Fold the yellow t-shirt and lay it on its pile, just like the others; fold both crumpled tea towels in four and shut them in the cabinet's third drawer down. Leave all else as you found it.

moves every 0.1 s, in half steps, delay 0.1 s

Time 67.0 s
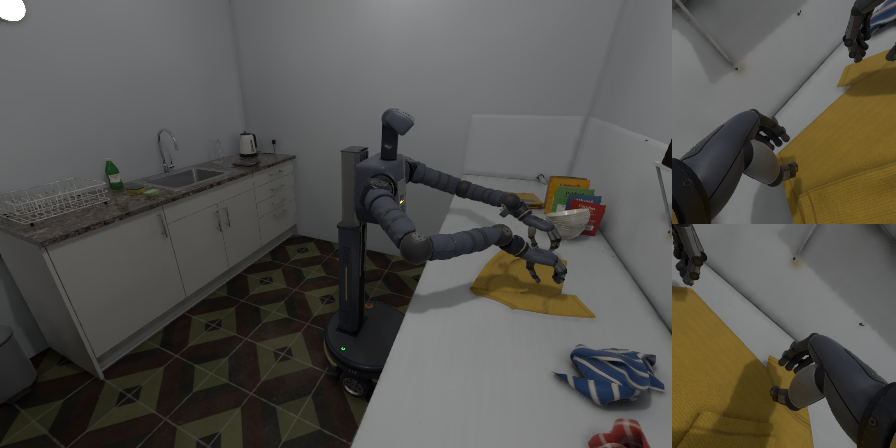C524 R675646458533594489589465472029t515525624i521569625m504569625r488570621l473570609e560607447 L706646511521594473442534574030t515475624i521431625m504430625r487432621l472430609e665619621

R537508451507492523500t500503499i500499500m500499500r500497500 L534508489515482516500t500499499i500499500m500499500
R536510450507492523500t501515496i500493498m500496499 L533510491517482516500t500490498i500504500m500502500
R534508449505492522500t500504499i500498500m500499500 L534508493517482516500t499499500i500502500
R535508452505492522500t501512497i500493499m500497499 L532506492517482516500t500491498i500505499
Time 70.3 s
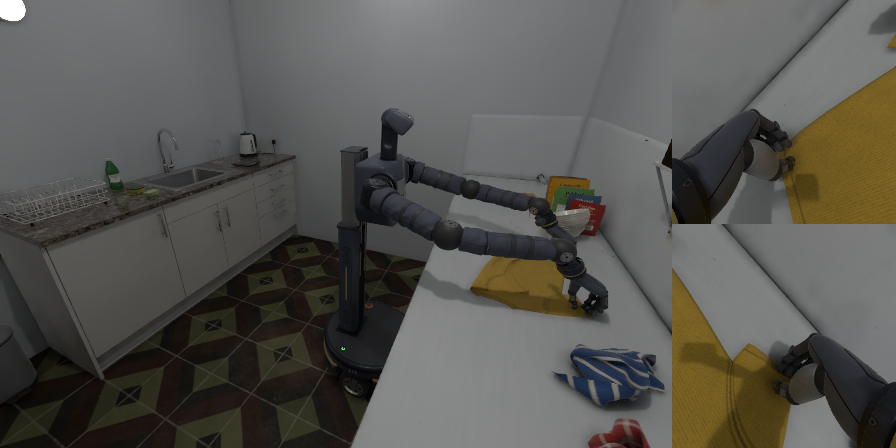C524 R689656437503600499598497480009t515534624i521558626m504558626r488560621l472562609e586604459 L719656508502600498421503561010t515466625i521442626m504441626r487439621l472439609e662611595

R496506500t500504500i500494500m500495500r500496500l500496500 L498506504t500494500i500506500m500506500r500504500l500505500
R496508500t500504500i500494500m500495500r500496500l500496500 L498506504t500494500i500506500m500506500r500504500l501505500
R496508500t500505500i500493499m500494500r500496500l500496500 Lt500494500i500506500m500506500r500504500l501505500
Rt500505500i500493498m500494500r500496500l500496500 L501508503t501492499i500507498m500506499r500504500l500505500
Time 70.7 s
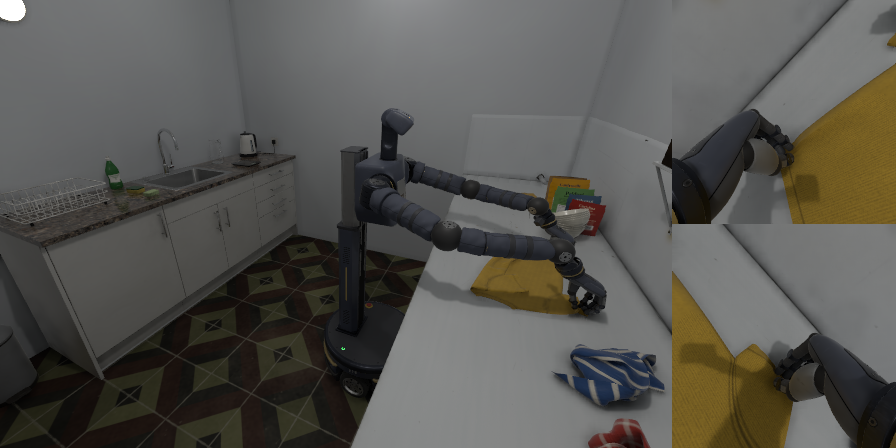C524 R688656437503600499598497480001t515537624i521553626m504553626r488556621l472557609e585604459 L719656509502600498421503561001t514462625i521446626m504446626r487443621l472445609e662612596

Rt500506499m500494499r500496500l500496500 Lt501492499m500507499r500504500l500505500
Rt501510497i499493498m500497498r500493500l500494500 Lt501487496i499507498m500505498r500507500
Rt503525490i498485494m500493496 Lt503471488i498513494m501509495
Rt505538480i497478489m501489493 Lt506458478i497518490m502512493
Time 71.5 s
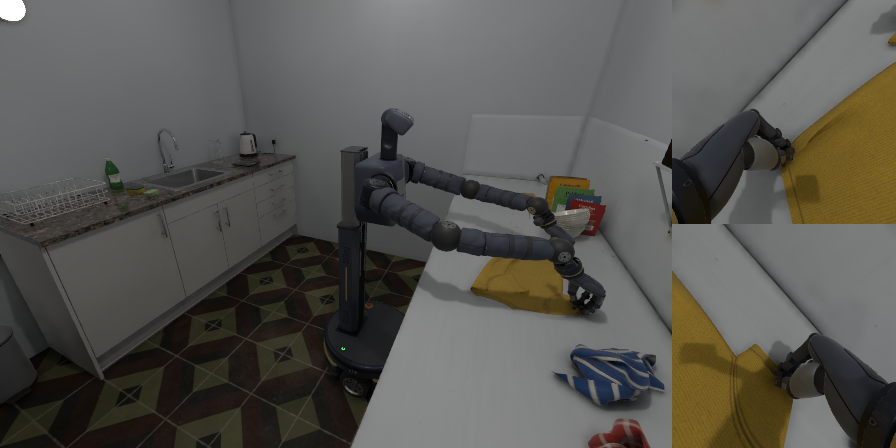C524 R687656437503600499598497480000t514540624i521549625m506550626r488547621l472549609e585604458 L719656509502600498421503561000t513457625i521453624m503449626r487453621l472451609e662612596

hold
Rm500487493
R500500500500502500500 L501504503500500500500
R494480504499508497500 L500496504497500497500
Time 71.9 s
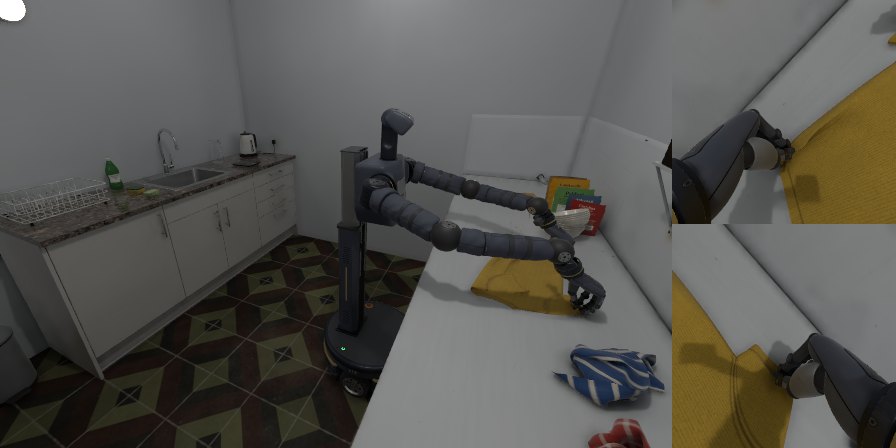C524 R687656437503600499598497480000t513542624i521547624m503550625r488547621l472549609e585604458 L719656509502600498421503561000t513456625i522453625m502449626r487453621l472451609e662612596

R487462509499512493500t508537478e468478473 L498490505495500496500
R483452514500514491500e460470471 L495486506496500494500
R479452517500514491500t508535479 L493484506496500494500t507465479
R476456520499514493500 L491486505496500494500e507496523
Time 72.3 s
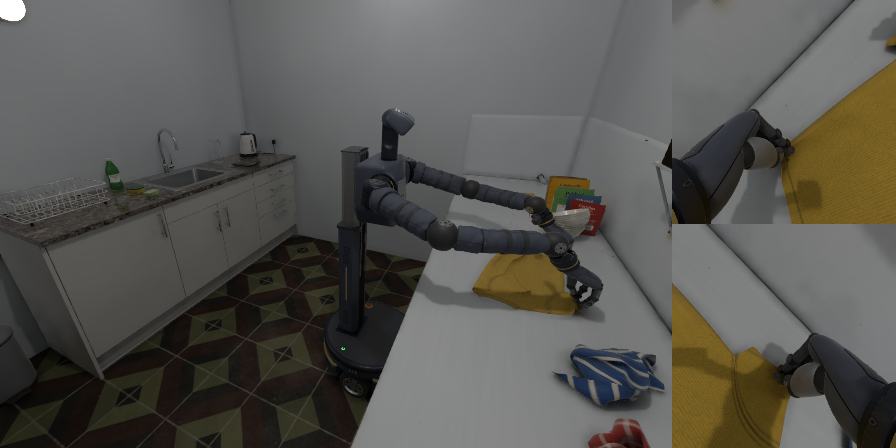C524 R685649439507600498596493473000t512545623i521544624m501550626r488547621l472549609e579601454 L718654509505600496421507561000t513451623i522453625m502449626r487453621l472451609e663613600

R475460522499514493500 L493488506494500493500
R472462523499514493500 L492486507494500493500
R469466525499514493500 L490488508495500496500
R465470528499514493500 L488490508495500496500
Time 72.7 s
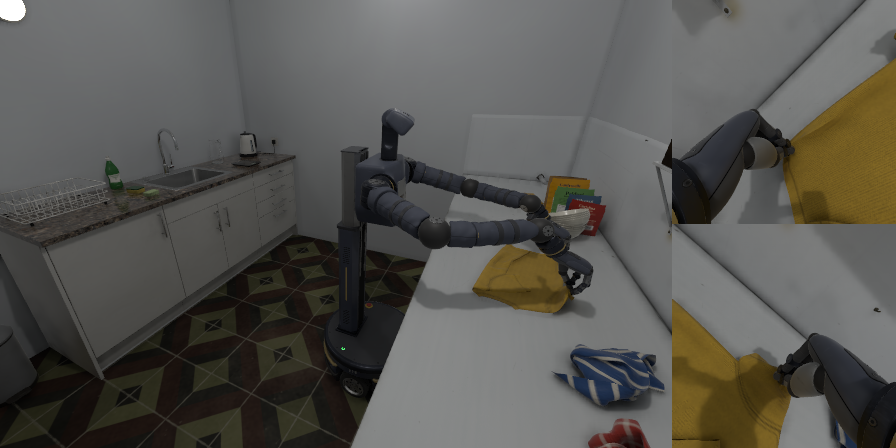C524 R679640444513599495591486462000t512545623i521544624m501551626r488547621l472549609e569596449 L717651511511599492421514560000t513450623i522453625m502449626r487453621l472451609e665613606

R465472530497514492500 L490492508496500494500
R464478532497514492500 L490492508494500493500
R462482531499516493500 L490492508494500493500
R461486533499516493500 L489494510496500494500
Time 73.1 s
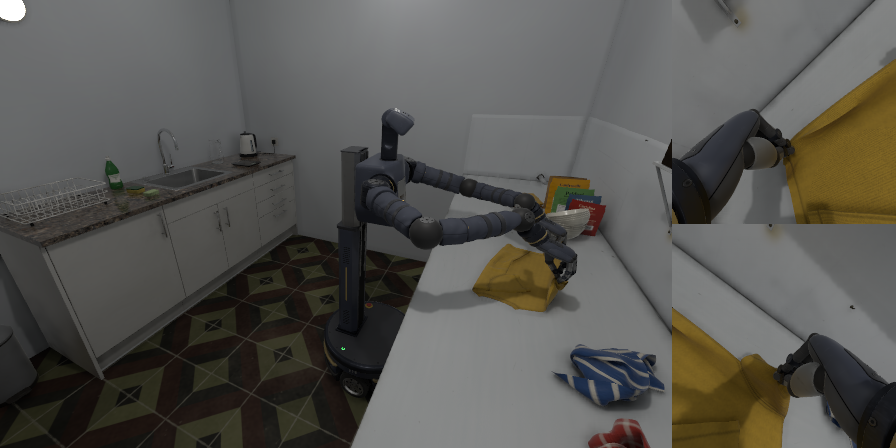C524 R672634450519598492586480452000t512545623i521544624m501551626r488547621l472549609e562596446 L714649512515598488422520560000t513450623i522453625m502449626r487453621l472451609e665614611

R460490535499514493500 L487496509495500496500
R459498532498514495500e476498494 L487500509495500496500
R461502533498514495500e483498494 L488500508496500494500
R461506533499514493500e486502496 L490500508494500493500
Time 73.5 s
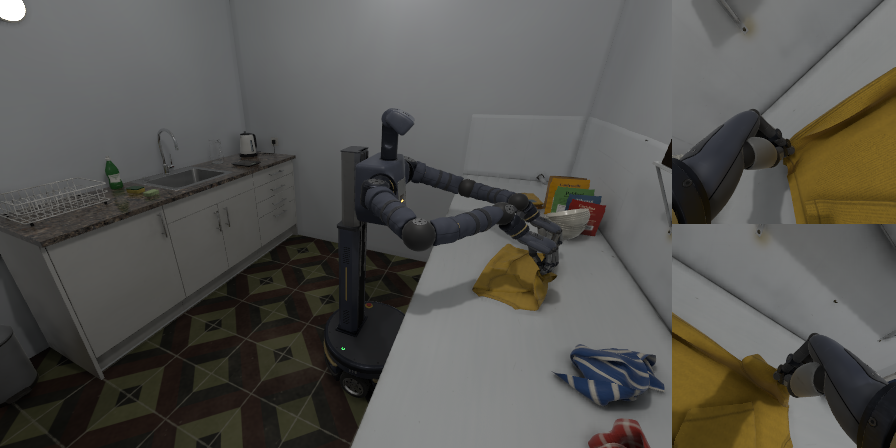C524 R663632457523597488578475443000t512546623i521545624m501551626r488547621l472549609e558595445 L712648514519597485423525559000t513450623i522453625m502449626r487453621l472451609e665616615

R461512533499514493500 L489506510496500494500
R465512530499514493500 L490500508496500494500
R465520530499514493500 L488506508495500496500
R465526528499514493500 L489506506494500493500
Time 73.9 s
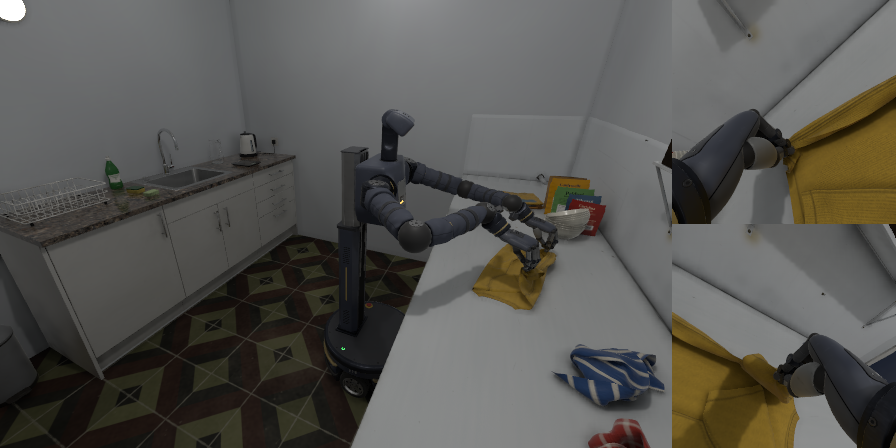C524 R656634463527595485571470437000t512546623i521545624m501551626r488547621l472549609e556597444 L710649516524596482424530558000t513450623i522453625m502449626r487453621l472451609e665618618

R468530527498514495500 L490508507494500493500
R473532525498514495500 L492510507496500494500e495508515
R477534522499514493500 L493510506496500494500e496506514
R478538519497514492500 L491512505494500493500
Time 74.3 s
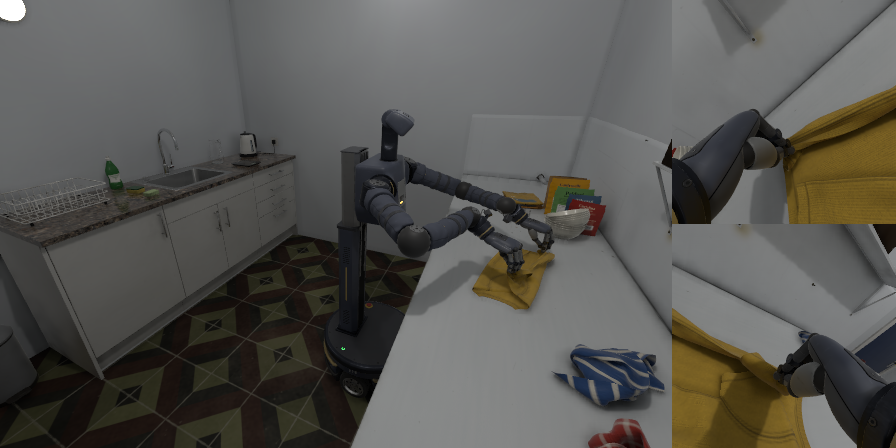C524 R649640469530593481563466430000t512546623i521545624m501551626r488547621l472549609e556602445 L708650517528594479426535557000t513450623i522453625m502449626r487453621l472451609e664621621

R479542517497514492500 L493514506494500493500
R484542515499514493500 L496512505495500496500
R489536510498514495500 L497512503495500496500
R493522506
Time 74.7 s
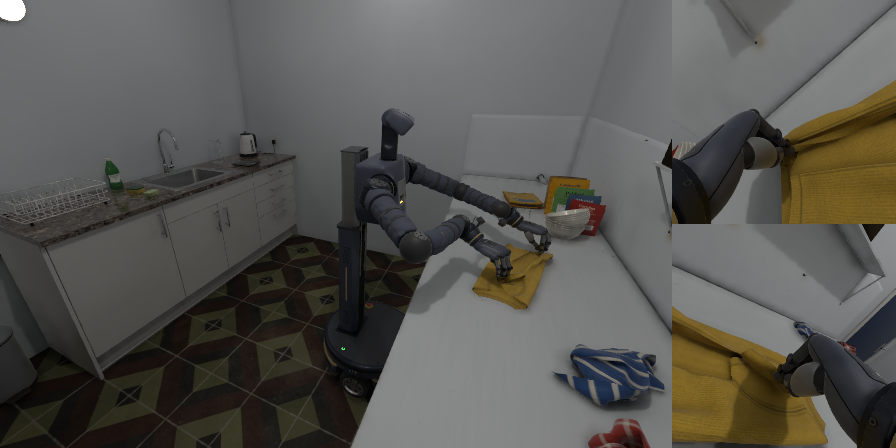C524 R645650473533591475551461424000t512546622i521545624m501551626r488547621l472549609e559609447 L707653518533591475428541555000t513450623i522453625m502449626r487453621l472451609e663625624

hold
hold
hold
hold
R505496498505496509500t508534480 L502496496508500510500
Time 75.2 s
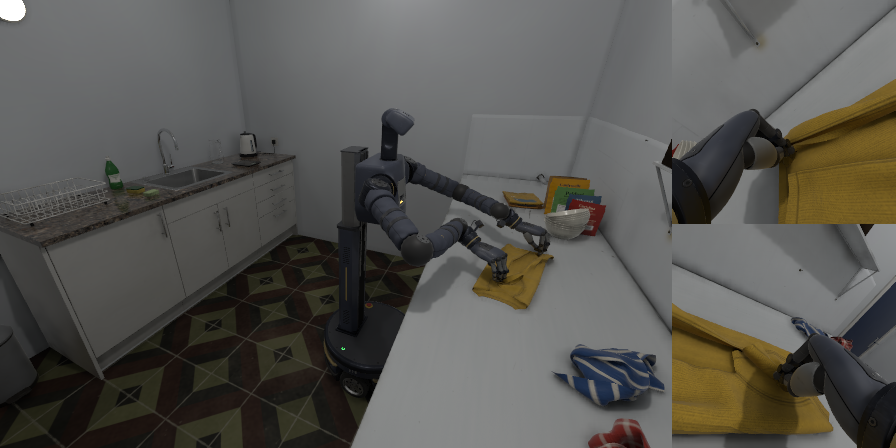C524 R644651473533591474550460423000t512546622i521545624m501551626r488547621l472549609e560610447 L707653518533591474428542555000t513450623i522453625m502449626r487453621l472451609e663625625

R506490496511492518500t507527485i498487493m503490494r499503501l500503501 L503492493515500520500t506474484i497515492m502509494r500497501l499497501
R507488494514492522500t504504497i500505501m502503499r499510501l499512501 L504488491518500523500t504499497i500496500m501493500r500492500l498489501
R508488493512492521500t503482502i501519501m503515499r499518502l499518501e503474497 L504490491520500524500t503519502i500482501m501483500r499481501l499482501
R513490491511490520500t503476503i500521501m503517500r500516500l501519500e503476497 L505492489517500521500t503525503i500482501r500485500l501481500
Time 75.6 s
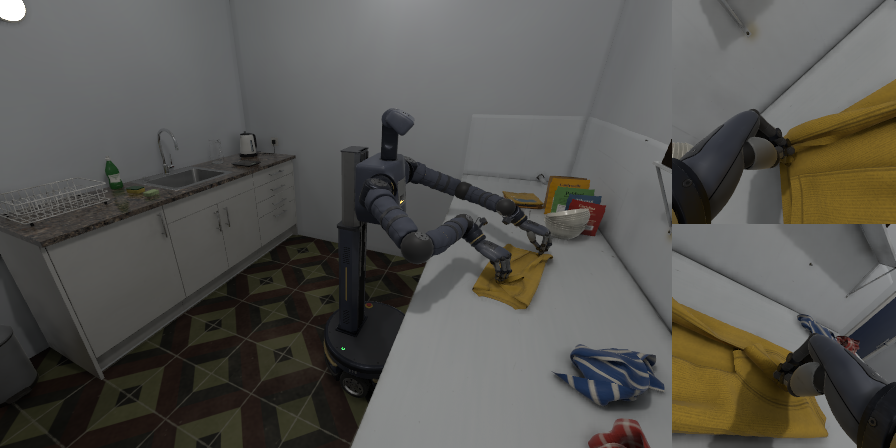C524 R645650472523596483558473423000t513547622i522550625m502553626r487553622l471556610e559606446 L707652517520597484423526559000t513448621i522452624m503448625r487448622l471445610e665618618

R518490489511488518500t503474502i501516500m502516499r501513499l501512499e498478495 L505496489514500517500t502527504m500491500r501491499l501488499
R519492487510486516500t500488501i499509500m501507500r501508499l501506499 L505498489514500517500i499489501m501493500r501493499l501494499
R520494485510488516500t500497500m500502500 L505498489514500517500
R521494483510488516500t500502500r500502500 L505496489512500517500
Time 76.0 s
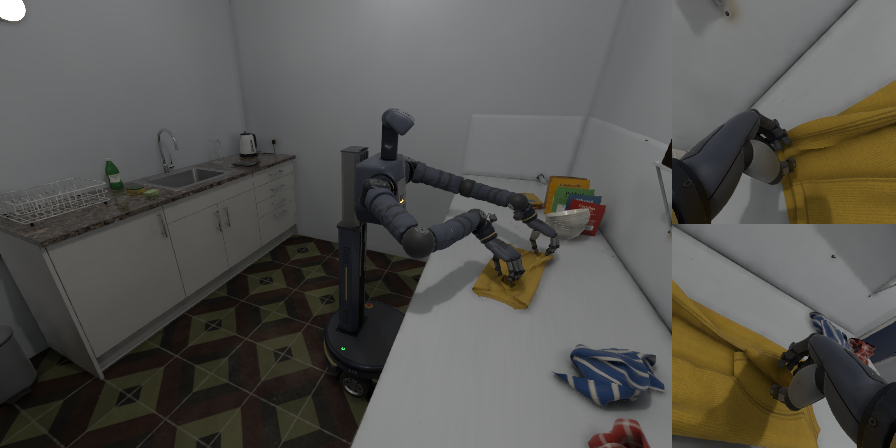C524 R649648470510599492567487427032t515522624i522568625m504570625r488569622l472571609e560602446 L707651515506600495421508561026t515474624i521433625m504433625r488433621l472429609e665613609

R519496487509488513500t500502500 L505498489512500517500
R514506493508488512500 L499502493511500514500
R510514498508488510500 L495506498510500511500
R506520501508488510500 L493508501508500510500
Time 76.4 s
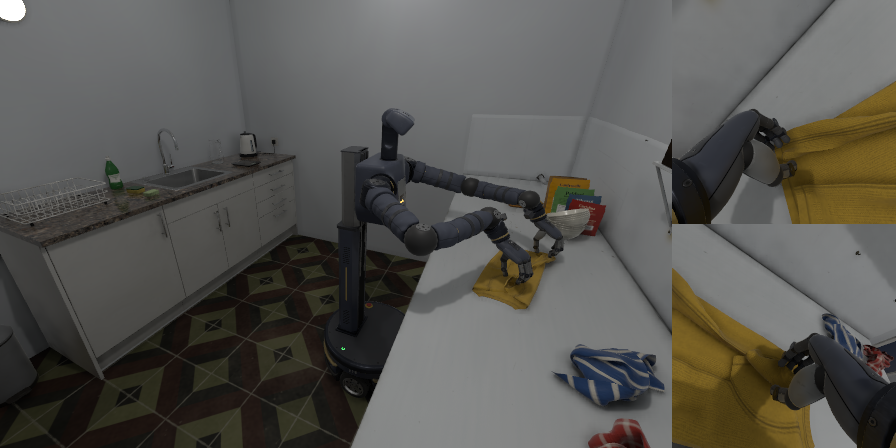C524 R652649468500600499574499433030t515524624i521569625m504570625r488570622l472572609e562601446 L707652513495600504421493561030t515475624i521431626m504431625r488430621l472429609e664610602

R503518503508488510500 L490508502507500510500
R496512514506488507500 L486506507504500506500
R489506526502490501500 L480502515
R485502533500490500500 L478500521
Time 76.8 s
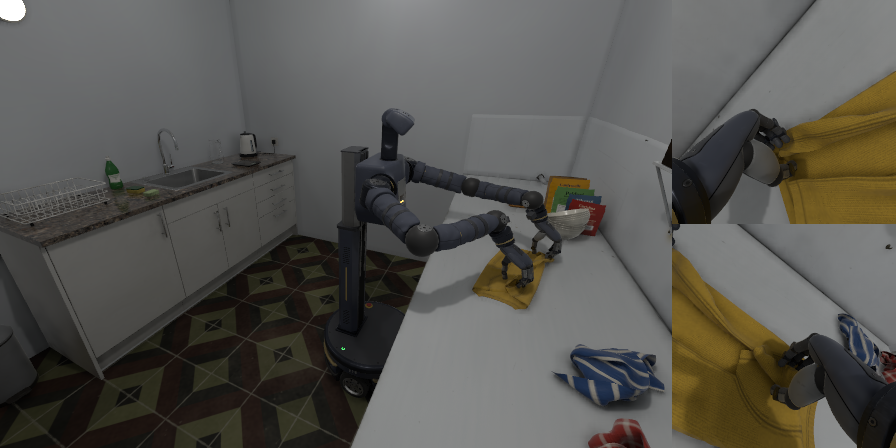C524 R652652470494600504580507440030t515524624i521569625m504570625r488570622l472572609e562602446 L704653514489599508422486561030t515475624i521431626m504431625r488430621l472429609e664611602

R486500531500488500500 L478500521e507502527
R487502529500488500500 L477500518
R485504528500488500500 L477500516
R484502530500488500500 L477500516
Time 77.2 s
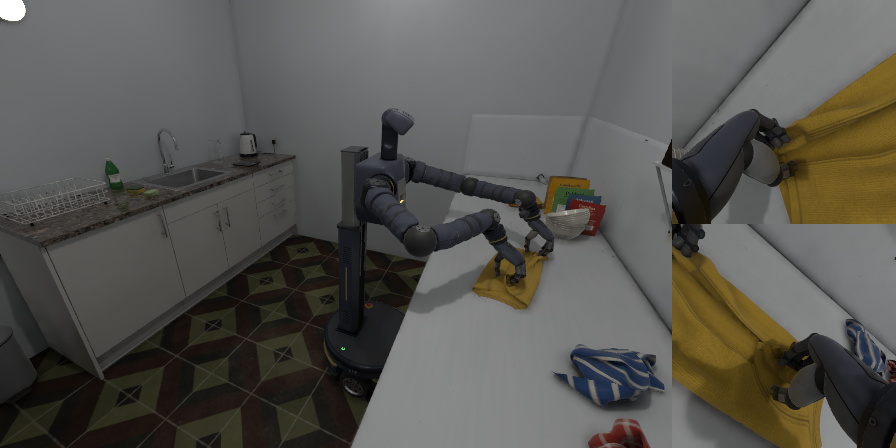C524 R649652477494600504585507447030t515524624i521569625m504570625r488570622l472572609e561602446 L699653518489599508422487561030t515475624i521431626m504431625r488430621l472429609e665612608

R486500531500488500500 L477500518
R486500531500490500500e500496500 L478502519
R487502529500490500500e500496500 L478502519
R487502529500488500500e500498500 L478500519
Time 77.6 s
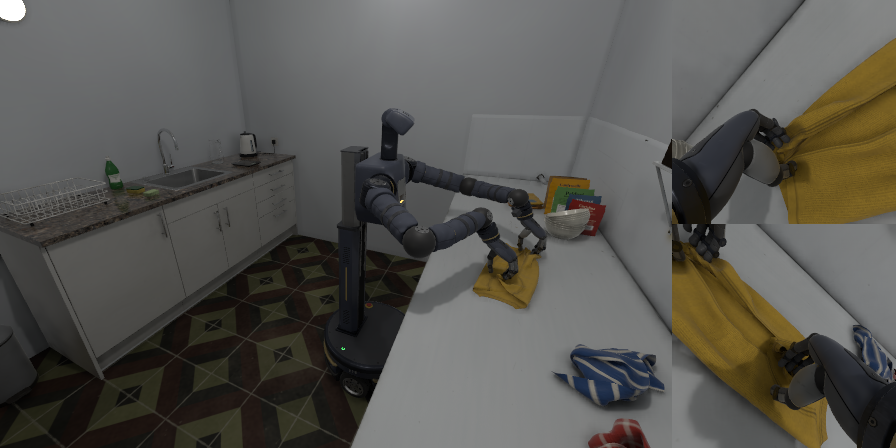C524 R646653483494600503589507454030t515524624i521569625m504570625r488570622l472572609e560602446 L695653522489599508422487561030t515475624i521431626m504431625r488430621l472429609e666613613

R485500528500488500500 L477498516
R487488520499486497500 L478488514497508497500
R489476510500486496500 L481478513494514493500
R488470508498484495500 L483472514493518492500
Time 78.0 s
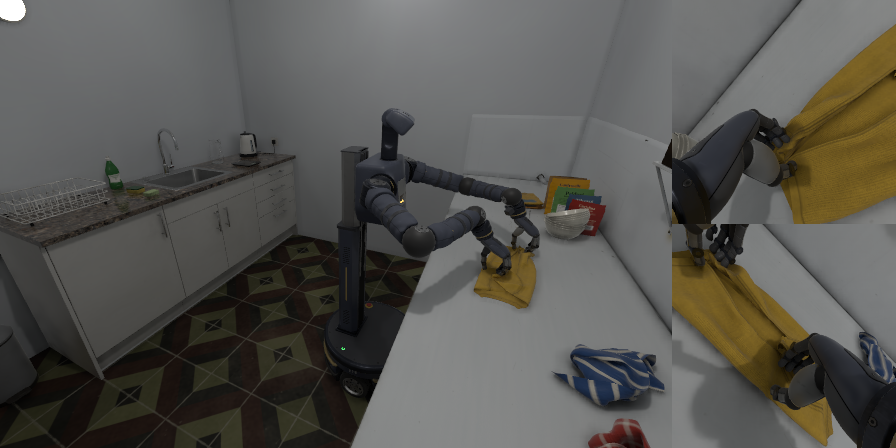C524 R643651488495600502593505463030t515524624i521569625m504570625r488570622l472572609e558601445 L690652526492599507424489564030t515475624i521431626m504431625r488430621l472429609e667614618

R488470508498484495500 L483472514491520491500
R488470508498484495500 L483474514491518491500
R489472506498486495500 L483476512493516492500
R494482504 L490484508495512496500
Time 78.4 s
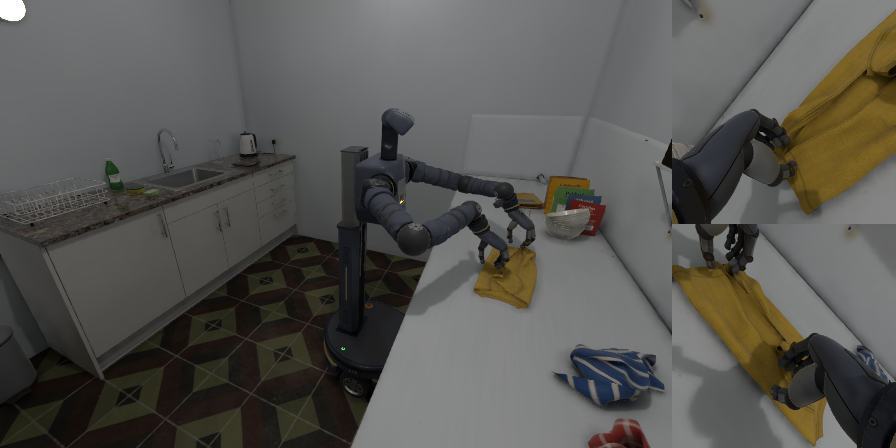C524 R640645490499600500597501474030t515524624i521569625m504570625r488570622l472572609e554599444 L687646528499600501432498574030t515475624i521431626m504431625r488430621l472429609e667613626

L497494503
L501500498500500500500
hold
L500500500
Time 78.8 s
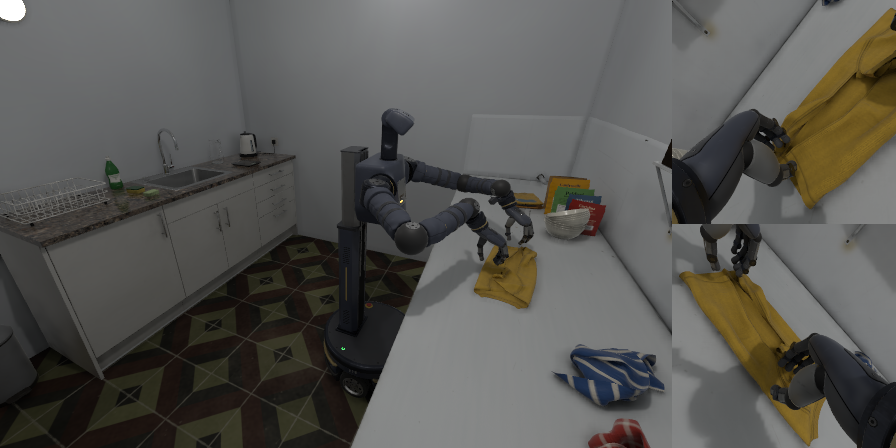C524 R640643490500600500597500476030t515524624i521569625m504570625r488570622l472572609e554598444 L686645529500600500435500576030t515475624i521431626m504431625r488430621l472429609e667613627

hold
R502500496
R509502475502510501500
R517504453501522503500
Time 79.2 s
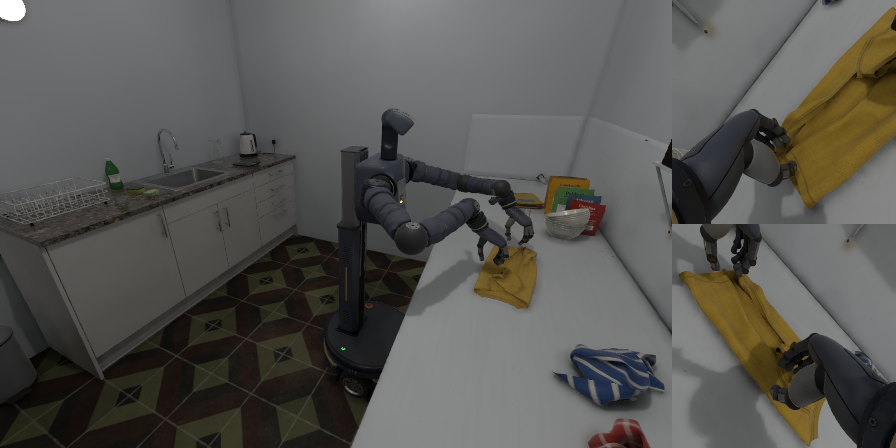C524 R640644489500600500597500475030t515524624i521569625m504570625r488570622l472572609e553599444 L686645529500600500435500576030t515475624i521431626m504431625r488430621l472429609e667613627

R519506443501528503500
R522506442501528503500
R522504442501528503500
R519504447501526503500e512496503
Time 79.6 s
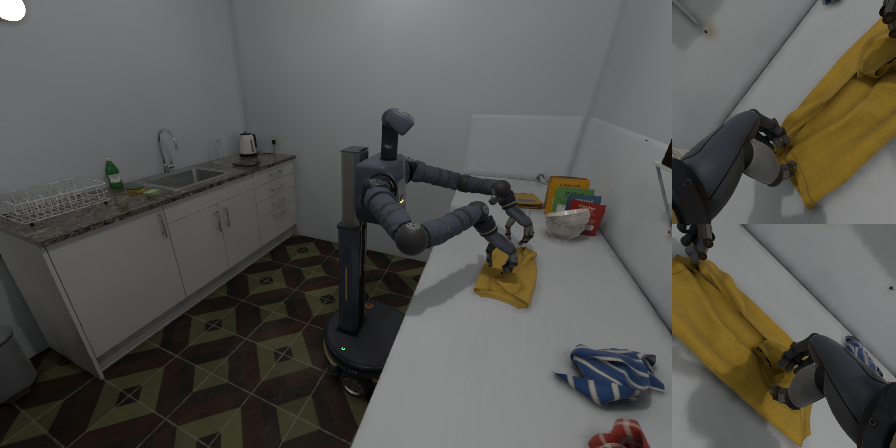C524 R644645478498600501591502459030t515524624i521569625m504570625r488570622l472572609e554599444 L686645529500600500435500576030t515475624i521431626m504431625r488430621l472429609e667613627

R511510466501518503500e510496502
R505514485503510503500
R502516496502508505500
R502516496502506505500
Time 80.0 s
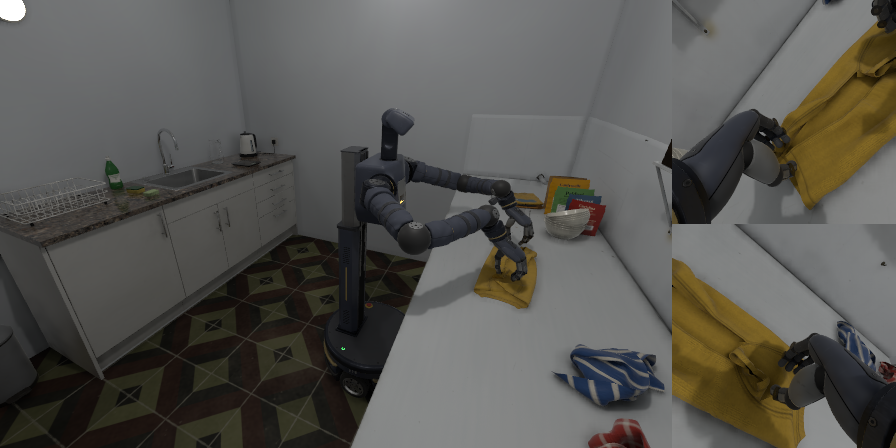C524 R647647470495600504584506446030t515524624i521569625m504570625r488570622l472572609e557599445 L686645529500600500435500576030t515475624i521431626m504431625r488430621l472429609e667613627

R502518496502506505500
R501516498503506503500
R495510506
R487504514
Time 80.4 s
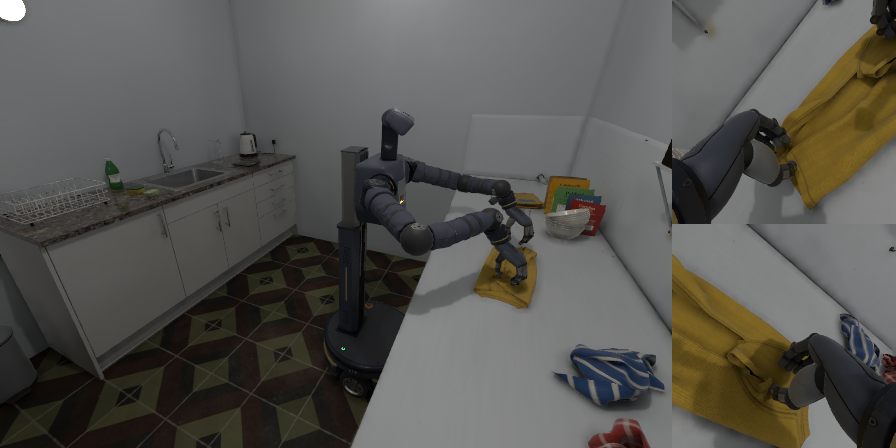C524 R647651470492600506581510442030t515524624i521569625m504570625r488570622l472572609e558600445 L686645529500600500435500576030t515475624i521431626m504431625r488430621l472429609e667613627

R485500519
R484500521
R485502519
R485502519
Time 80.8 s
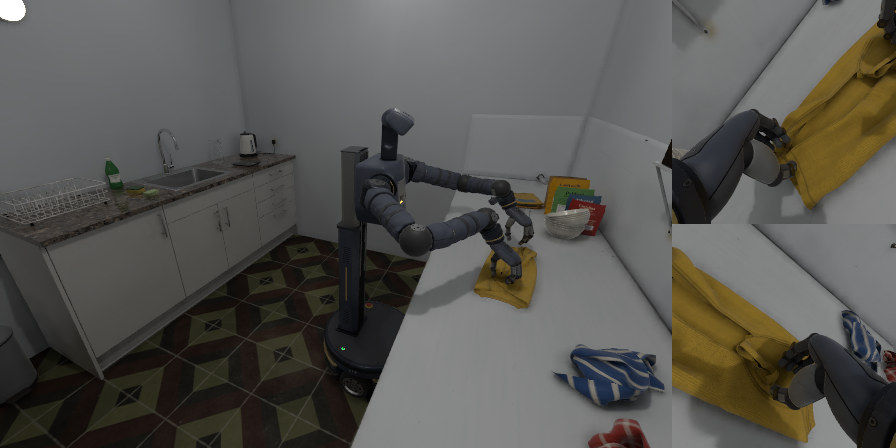C524 R644651474492600505581510442030t515524624i521569625m504570625r488570622l472572609e557601445 L686645529500600500435500576030t515475624i521431626m504431625r488430621l472429609e667613627

R485502519
R485502519501498503500
R481502522502492501500
R479500523500484500500
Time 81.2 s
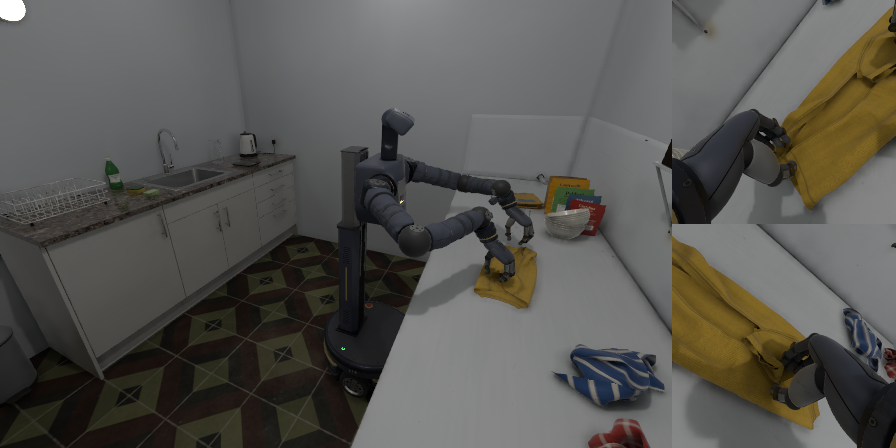C524 R640652478491599506582510443030t515524624i521569625m504570625r488570622l472572609e556601445 L686645529500600500435500576030t515475624i521431626m504431625r488430621l472429609e667613627

R476500524500480500500
R476502524500480500500
R476502524500482500500e484494497
R476502524500480500500e482492496
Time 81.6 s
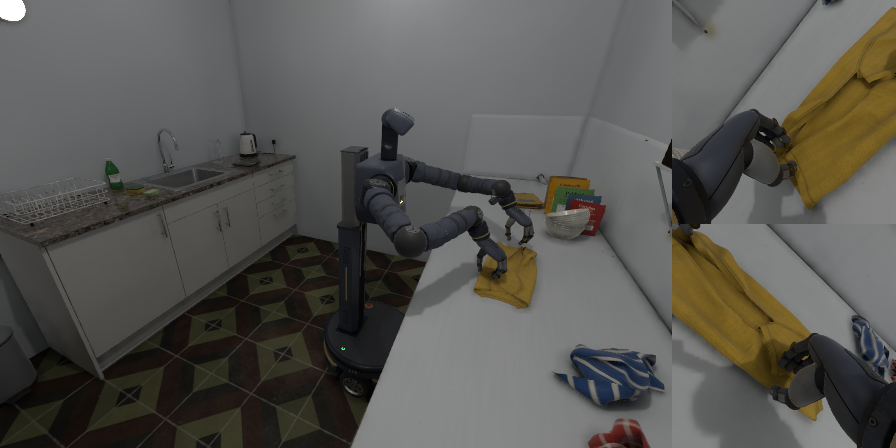C524 R636652483491600504588510454030t515524624i521569625m504570625r488570622l472572609e553601444 L686645529500600500435500576030t515475624i521431626m504431625r488430621l472429609e667613627

R476502524500480500500
R475500522502480501500
R481486513501476498500
R488472503499472493500
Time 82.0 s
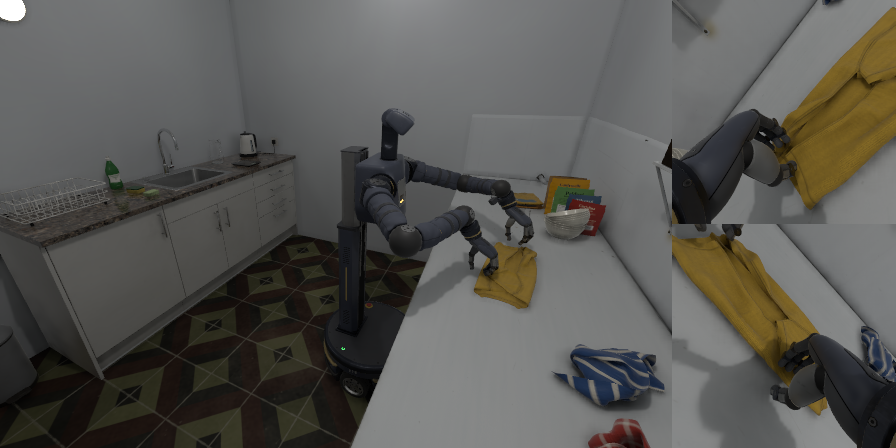C524 R630652488490599503595510470030t515524624i521569625m504570625r488570622l472572609e547600443 L686645529500600500435500576030t515475624i521431626m504431625r488430621l472429609e667613627

R489466500498470490500
R488464497498468490500
R488464497500468491500
R490468498500472491500
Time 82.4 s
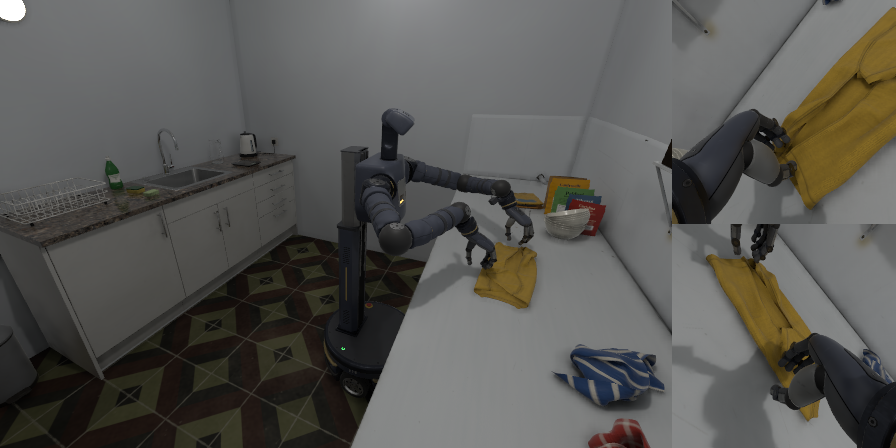C524 R628644488497600500600503492030t515524624i521569625m504570625r488570622l472572609e538597442 L686645529500600500435500576030t515475624i521431626m504431625r488430621l472429609e667613627

R494480499501484494500
R498492499501494498500
hold
hold
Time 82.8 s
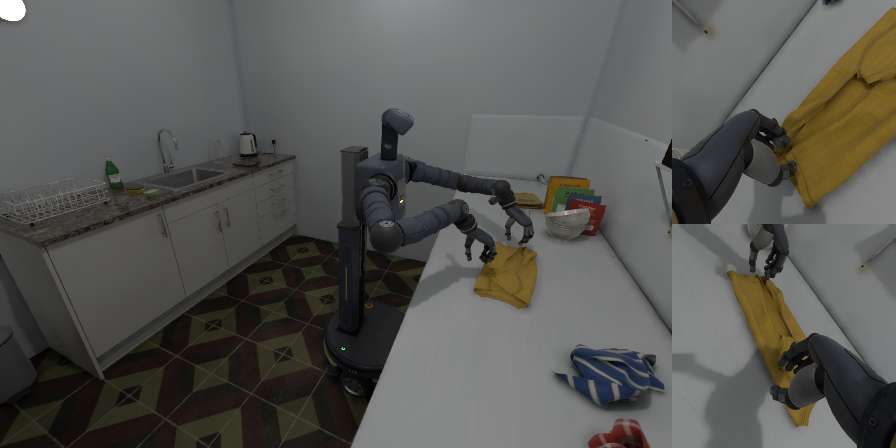C524 R627641488500600500600500503030t515524624i521569625m504570625r488570622l472572609e535596442 L686645529500600500435500576030t515475624i521431626m504431625r488430621l472429609e667613627

hold
hold
R496496479499490502500 L474490480500516500500
R492492455499480502500 L446482458500530500500e503488473
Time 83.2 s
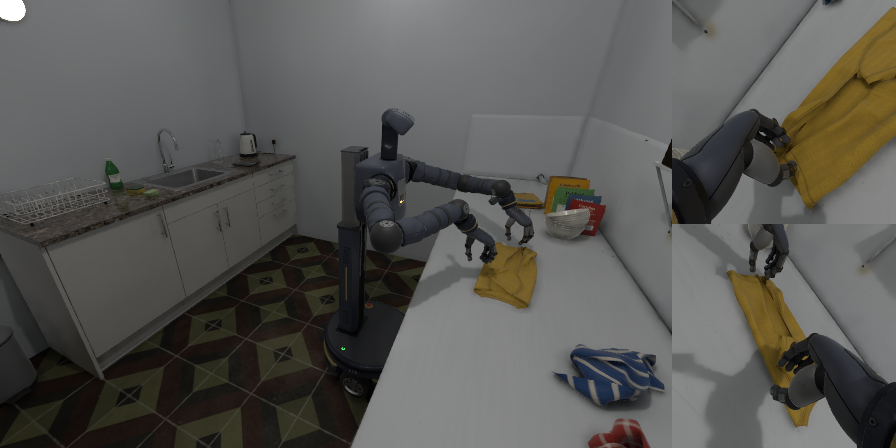C524 R627641486500600500600500505030t515524624i521569625m504570625r488570622l472572609e534596442 L684644527500600500438500579030t515475624i521431626m504431625r488430621l472429609e667613626

R491488443500476500500 L432478445500536500500
R491488441501476498500 L432480445500536500500
R495488443501476498500 L437482445500536500500
R499490445500476500500 L439486446500536500500
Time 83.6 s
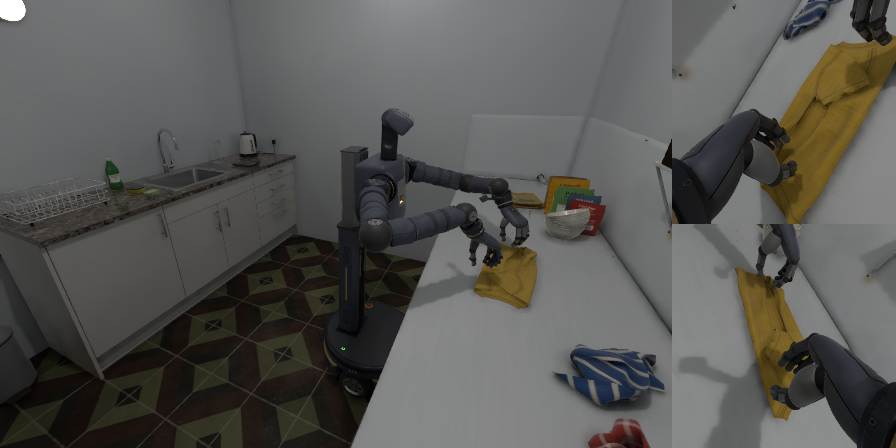C524 R625638474500600500597500523030t515524624i521569625m504570625r488570622l472572609e526595443 L670640516500600500462500592030t515475624i521431626m504431625r488430621l472429609e667611616

R501492444500476500500 L437490445499536502500
R502494442500476500500 L438492443499536502500
R504496443500476500500 L439494442500536500500
R509500445500476500500 L439496442500536500500
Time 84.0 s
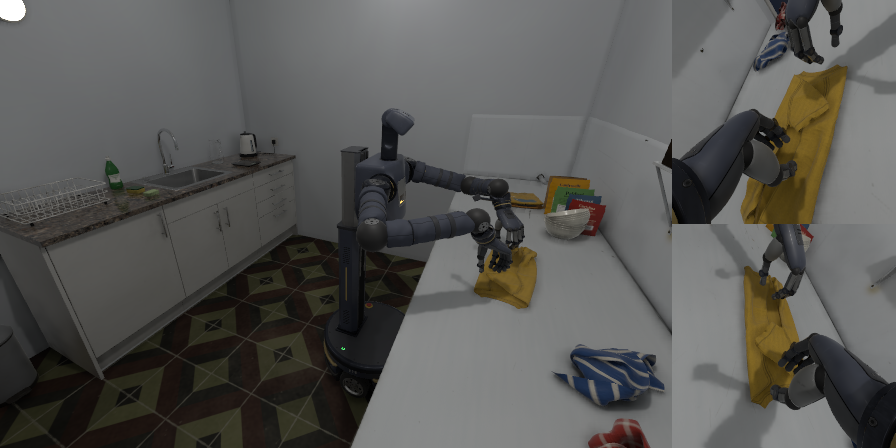C524 R626637461500600501592500540030t515524624i521569625m504570625r488570622l472572609e526595443 L656638503500600500488500599030t515475624i521431626m504431625r488430621l472429609e665610604

R517502448498476499500e528498497 L440500442500536500500e482494442
R522506451498476499500 L441504441498536499500e479494440
R529510454498478499500 L444508440497536501500
R536518459499478502500 L444510440499536502500
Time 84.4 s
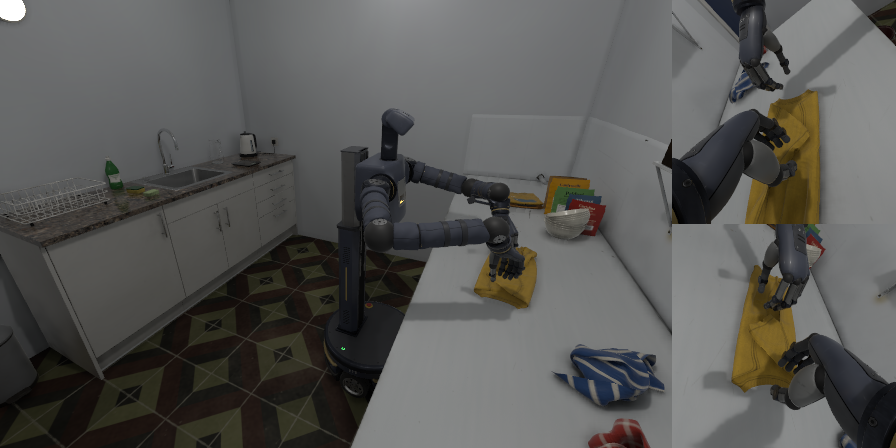C524 R630638451501600500583499555030t515524624i521569625m504570625r488570622l472572609e533595442 L643639490500600500515500599030t515475624i521431626m504431625r488430621l472429609e660609590

R543522469499476502500 L445514438500536500500e468484435
R547524479498476499500 L445518436500536500500e466468434
R549526489498476499500 L449522438500536500500e460466434
R550526496500476500500 L451524438498536499500e451472430
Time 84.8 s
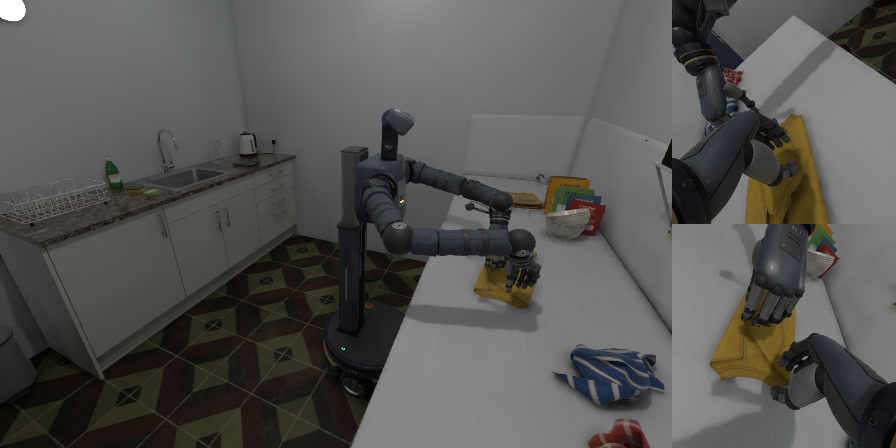C524 R640643445500600500572500569030t515524624i521569625m504570625r488570622l472572609e548598443 L632643477500600501542499591030t515475624i521431626m504431625r488430621l472429609e652604575

R549528502500476500500 L454528437498536499500e437480426
R546528505498478499500 L458530442500532500500e426486425
R527516503 L474518464500520500500e449490453
R508504501500496500500 L492504488
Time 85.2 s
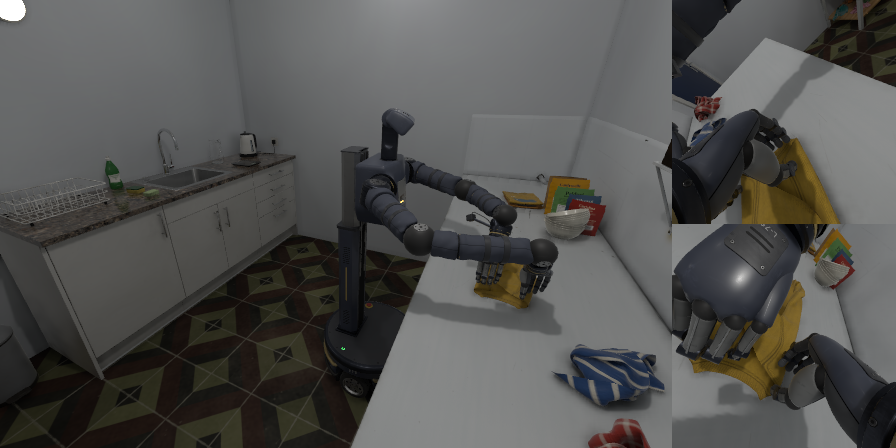C524 R649649446500600500561500579030t515524624i521569625m504570625r488570622l472572609e562601446 L623648465500600501561499579030t515475624i521431626m504431625r488430621l472429609e638601561

hold
hold
hold
R500500500
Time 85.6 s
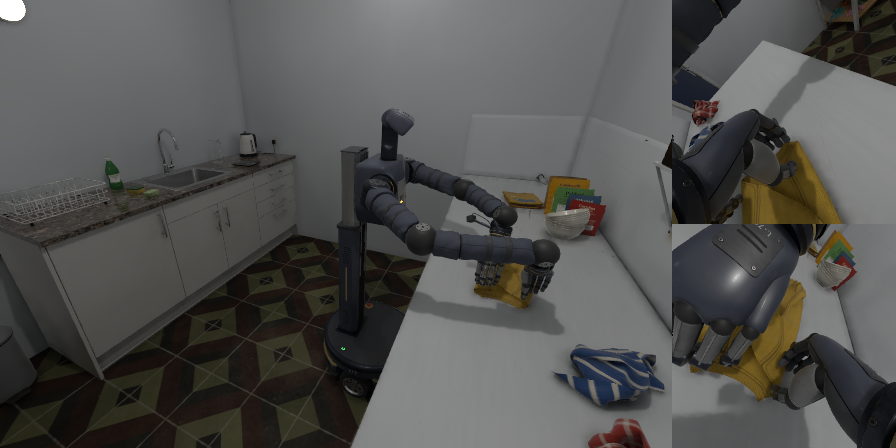C524 R649648446500600500561500579030t515524624i521569625m504570625r488570622l472572609e562601446 L623648465500600500561500579030t515475624i521431626m504431625r488430621l472429609e638600561

L500502500
hold
hold
hold
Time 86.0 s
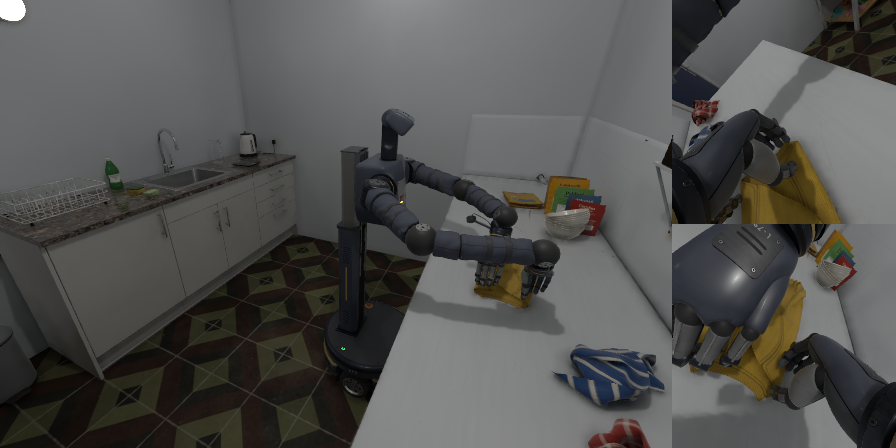C524 R649648446500600500561500579030t515524624i521569625m504570625r488570622l472572609e562601446 L623648465500600500561500579030t515475624i521431626m504431625r488430621l472429609e638601561

hold
R503510499501498498500 L503510499497498501500
R506520501501496498500 L504520500497496503500
R508526501503496499500 L504526500497496503500
R508524501503496499500 L504524500497496501500
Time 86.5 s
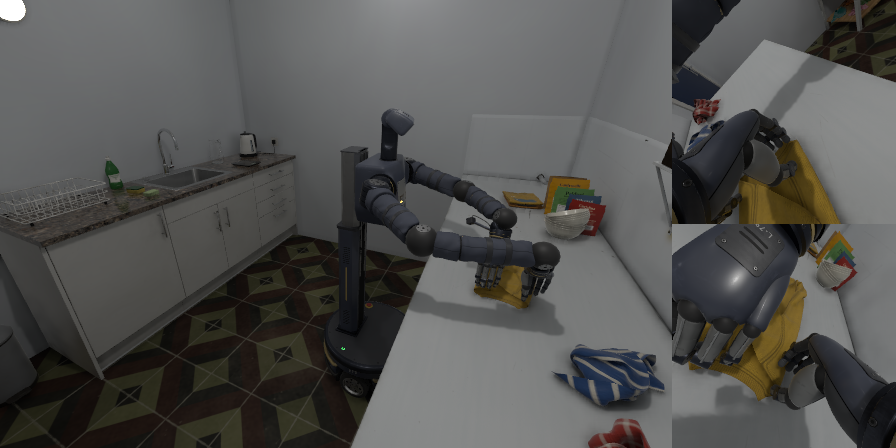C524 R650651446501600501559499581030t515524624i521569625m504570625r488570622l472572609e564603447 L624651465499600499559502580030t515475624i521431626m504431625r488430621l472429609e639603562

R504516500 L504514502
hold
hold
hold
